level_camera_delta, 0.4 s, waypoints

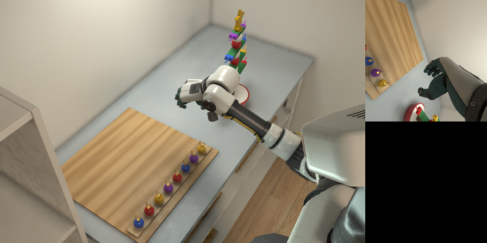R 33 841 928, 11 89 45, -98 1 22, 47, tips 15 16 124, 21 78 125, 4 78 126, -12 79 122, -28 81 110. Base. Camera 1074, 0 70 71, 100 0 0

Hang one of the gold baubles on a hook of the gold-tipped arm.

R531661481505522500501t500500500i500500500m500499499r500500500l500501500 B500500500
